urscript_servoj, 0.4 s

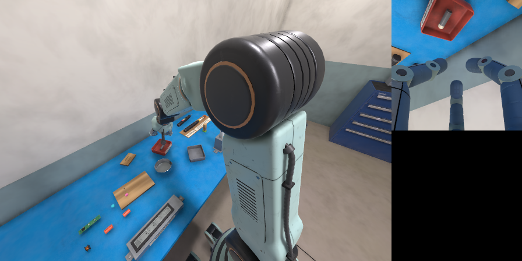R joints 12 3 113 7 19 -42, 519 -110 172, 56 -11 -82, 77 44 46, 29, tips 0 -23 147, 19 11 146, -19 11 146. Torso joints 201. Base. Camera 34 147 610, 52 -57 -64, -74 -67 0
servoj([0.2164, 0.0534, 1.9702, 0.1266, 0.3374, -0.7323])
rq_move(203)
set_thumb([0.000, -0.023, 0.147])
set_index([0.019, 0.011, 0.146])
set_middle([-0.019, 0.011, 0.146])
set_torso([0.201])
set_base([0.000, 0.000, 0.0000])

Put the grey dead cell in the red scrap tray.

halt
